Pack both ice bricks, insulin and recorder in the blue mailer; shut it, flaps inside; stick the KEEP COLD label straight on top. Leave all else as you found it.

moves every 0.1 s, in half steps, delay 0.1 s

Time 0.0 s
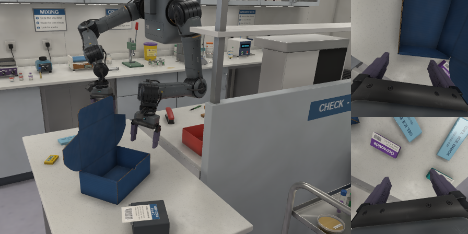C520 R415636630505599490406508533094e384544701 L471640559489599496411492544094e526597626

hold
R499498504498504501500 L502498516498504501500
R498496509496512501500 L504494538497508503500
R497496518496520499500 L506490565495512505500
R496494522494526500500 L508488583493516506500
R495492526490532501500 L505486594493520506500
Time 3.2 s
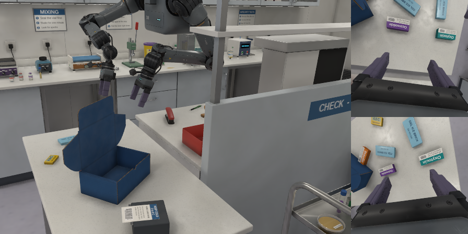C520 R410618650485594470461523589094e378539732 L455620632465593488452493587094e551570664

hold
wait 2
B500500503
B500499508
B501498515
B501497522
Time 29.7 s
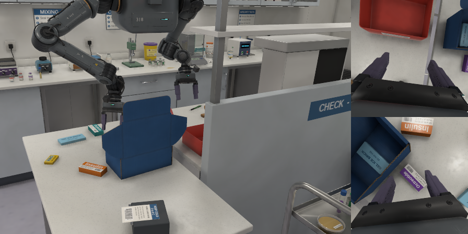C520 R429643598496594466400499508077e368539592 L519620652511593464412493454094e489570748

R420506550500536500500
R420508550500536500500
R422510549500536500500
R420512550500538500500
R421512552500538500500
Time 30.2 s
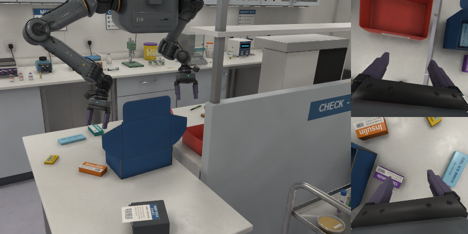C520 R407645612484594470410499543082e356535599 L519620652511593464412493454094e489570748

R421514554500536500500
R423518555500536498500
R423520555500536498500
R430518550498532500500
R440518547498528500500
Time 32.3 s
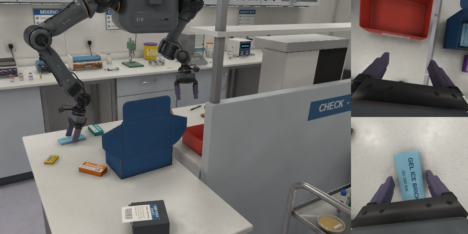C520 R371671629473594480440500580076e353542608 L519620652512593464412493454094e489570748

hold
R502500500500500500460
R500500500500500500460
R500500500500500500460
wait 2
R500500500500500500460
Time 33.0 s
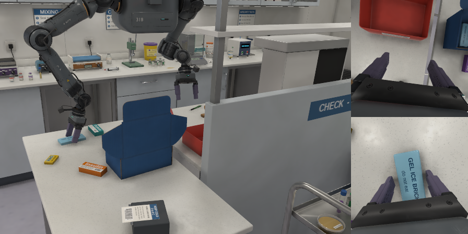C520 R371672629473594480440500580076e353542608 L519620652511593464412493454094e489570748

R500500500500500500460
R500500500500500500490
R500500500500500500490
R500500500500500500490
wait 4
R502474498
R505448495500498500500
R518434483500490500500
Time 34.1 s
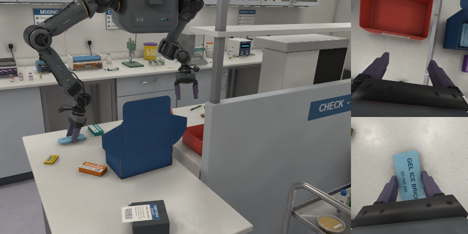C520 R371671629473594480440500580057e352540608 L519620652512593464412493454094e489570748

R536430473500480500500
R555442460500472500500
R564462453500466500500
R572472449500464500500
R574472449498464500500
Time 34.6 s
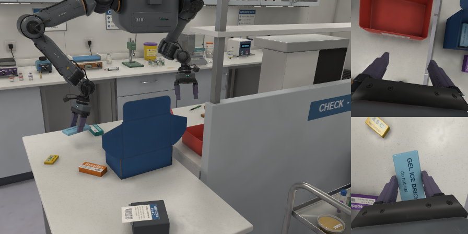C520 R383653620477594475425500566057e348530606 L519620652511593464412493454094e489570748

R576474451498464500500
R578476451500464500500
R580478452500466500500e524504472
R580480452500466500500
R584480452500464500500
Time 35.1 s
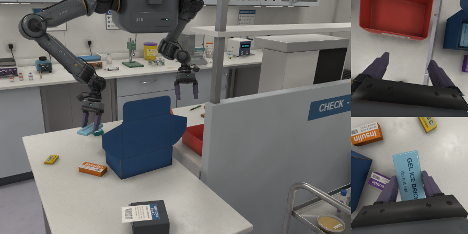C520 R404647607487594468407500536057e353530600 L519620652512593464412493454094e489570748

R584482454500464500500
R586484453500464500500
R588486453500464500500
R588490453500466500500
R591492455500466500500e556514466
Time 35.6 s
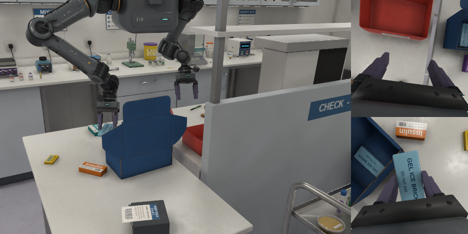C520 R428642593499594466400500502057e363535593 L519620652512593464412493454094e489570748

R589492455500464500500e556508466
R586492453500464500500e552504468
R580494454500464500500e549500473
R577496457500464498500
R565498462500468498500
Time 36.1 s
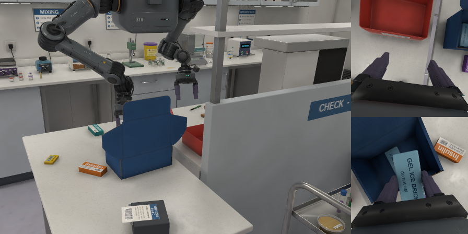C520 R452640581510594467405499468057e378537584 L519620652512593464412493454094e489570748

R550498469500472500500
R537498477500478500500
R524498484500486500500
R513498492500494498500
R504498497500498498500
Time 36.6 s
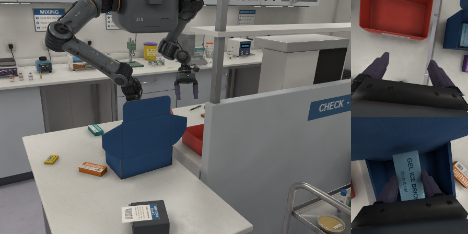C520 R465640573518594471416500446057e386536580 L519620652512593464412493454094e489570748

hold
hold
R498520500
R498542500
R500558502
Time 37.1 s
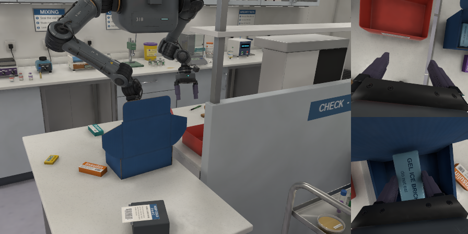C520 R466641572519594471416500445057e386537581 L519620652511593464412493454094e489570748

R500564500500500500500
R498564498
R498558500
R500546500
R500538500
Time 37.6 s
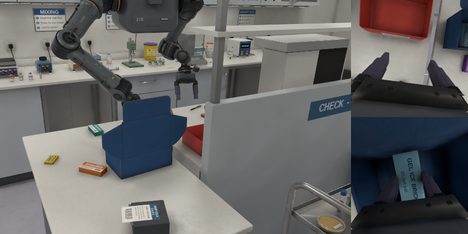C520 R465657572519594471416500445057e391545583 L519620652512593464412493454094e489570748

R500530500e518512501
R498524500500500500515
R500514500
hold
hold
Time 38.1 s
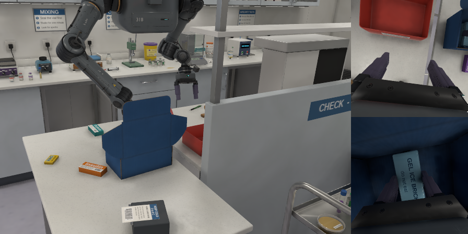C520 R465667573519594471416500445057e395548584 L519620652512593464412493454094e489570748

hold
hold
hold
hold
R500478500
R500452500
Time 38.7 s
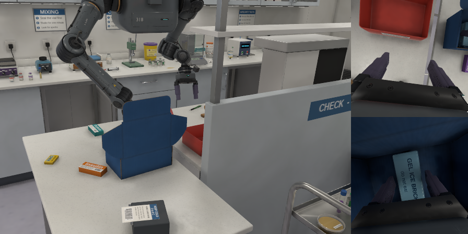C520 R466666573519594471416500445072e395548584 L519620652511593464412493454094e489570748

R500430498
R496420499
R481422495500494502500
R462432487501488504500
R437456481501478504500
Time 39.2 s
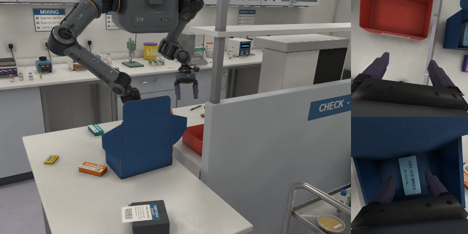C520 R464648572519594471417500444072e386539581 L519620652511593464412493454094e489570748

R416480478501470504500
R406492477499466504500
R408494477499466504500
R408500477500466502500
R408506477500466500500
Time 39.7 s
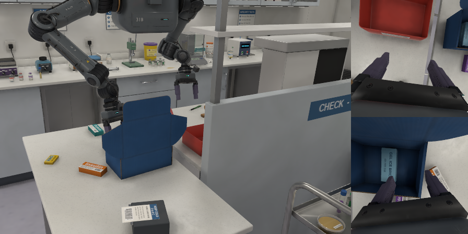C520 R442641566522595477436496423072e367526586 L519620652511593464412493454094e489570748

R412516476502468498500
R417526473502472498500e476484516
R430534476501476496500
R447538479503482495500
R460536486504488497500
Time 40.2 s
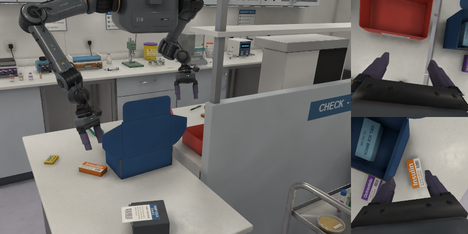C520 R419646559530594485460498408072e357521592 L519620652511593464412493454094e489570748

R476526487500492498500
R487514496
R496504499500500500500
R500500498
hold
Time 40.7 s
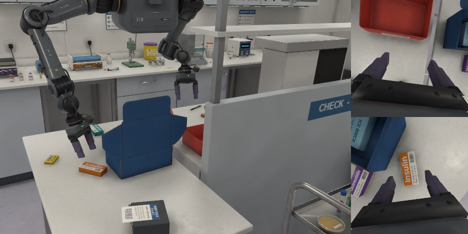C520 R412652557532594489467500406072e358523592 L519620652512593464412493454094e489570748

hold
hold
R508524499
R516548498500502500496
R522562499
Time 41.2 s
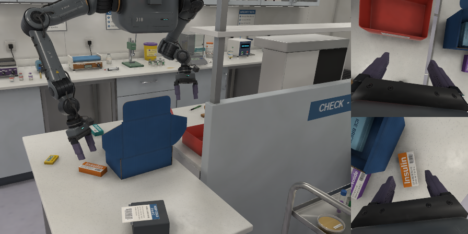C520 R413656556532594488466500406072e360525591 L519620652511593464412493454094e489570748

R522562497
R518550497
R512538496
R507526495
R506516497
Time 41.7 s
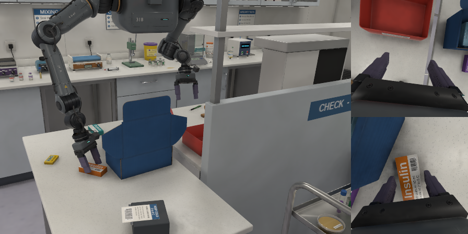C520 R418670555532594488466500406068e370536588 L519620652512593464412493454094e489570748

hold
hold
R500500500500502500460
R500500500500502500460
R500500500500500500460
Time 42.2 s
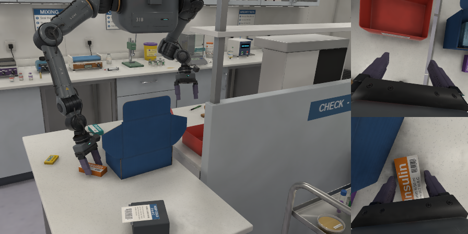C520 R419671555532594488465500406068e372538588 L519620652511593464412493454094e489570748

R500498500500500500460
R500500500500500500460
R500500500500500500490
R500500500500500500490
R500500500500500500490
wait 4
R500474498
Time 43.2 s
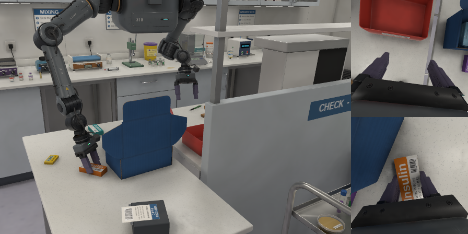C520 R419671555532594488465500406048e372538588 L519620652511593464412493454094e489570748

R500446498
R495422495499506504500
R497410496499512506500
R516408500497520507500e464442505
R537414505497528508500
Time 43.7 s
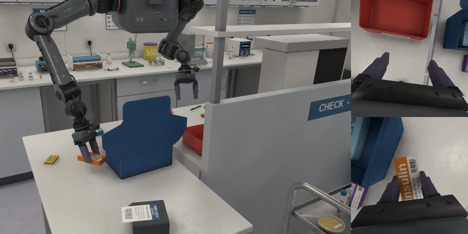C520 R418658555530594486462498408048e363527589 L519620652511593464412493454094e489570748

R563432515499532506500
R580450525500532502500
R593468531500532498500
R596484535501530496500
R597496541501528496500
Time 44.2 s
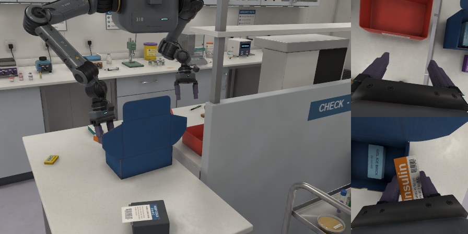C520 R436638560520595477436495424048e364523587 L519620652512593464412493454094e489570748

R595502541499528494500e569536472
R586506538499524494500e567534476
R573510532499520496500
R556510524499514496500
R539506519501510496500
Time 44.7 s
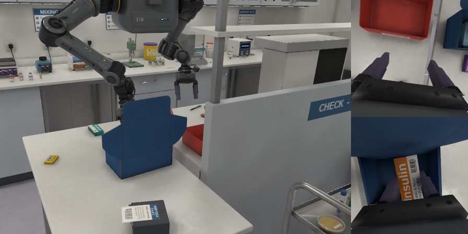C520 R460639570518594472419499442048e382532580 L519620652512593464412493454094e489570748

R518504510
hold
hold
hold
R500522500
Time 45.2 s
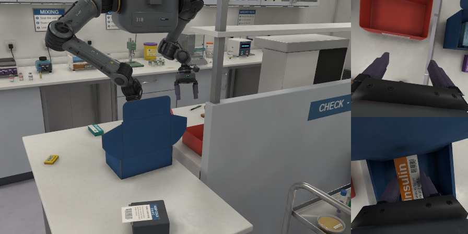C520 R465640573519594472416500445048e386535580 L519620652511593464412493454094e489570748

R500546500
R500562502498500500500
R500568502
R500560500
R500546500
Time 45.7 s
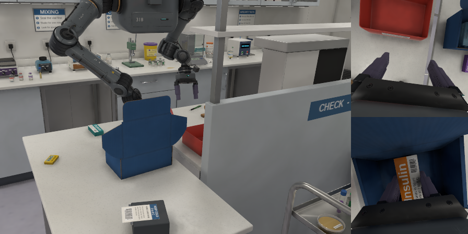C520 R465653573518594471416500445048e390542581 L519620652512593464412493454094e489570748

R500536500
R500530500500500500516
R500518500
R498504500
hold
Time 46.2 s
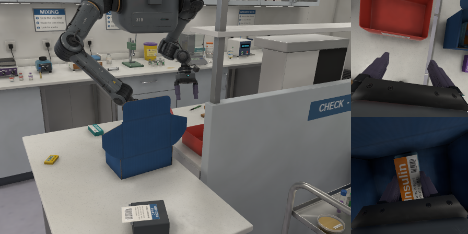C520 R466663573518594471416500445048e394546583 L519620652512593464412493454094e489570748

hold
hold
hold
hold
R500476500e495484493
R500450500e484472488
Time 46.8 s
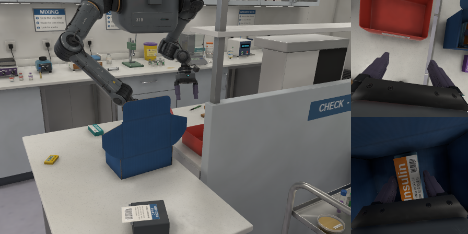C520 R465662573518594471416500445064e394546583 L519620652511593464412493454094e489570748

R498428498500502500500e474464488
R488420500498502500500
R458434500490508499500
R426458503484514498500
R406478505482518499500
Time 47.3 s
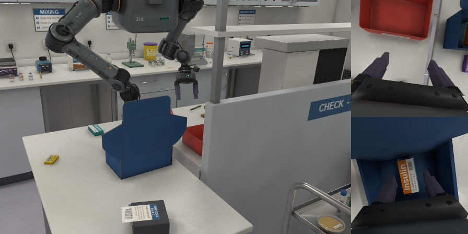C520 R463646572518593469415499447064e384537581 L519620652511593464412493454094e489570748

R399490502479520497500
R395498503480520499500
R394500505482520501500
R396502505484520498500
R394506505488520498500e451496539
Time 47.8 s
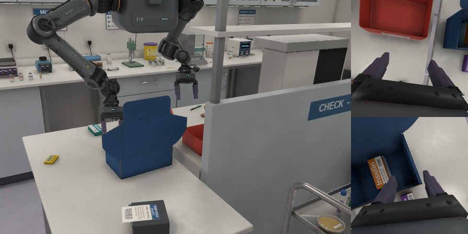C520 R434641574511585449407491465064e365530589 L519620652511593464412493454094e489570748

R396508507492518499500e450498546
R396512509494518499500
R398514510496518499500
R399516512500516498500e464484533
R401518514503516495500
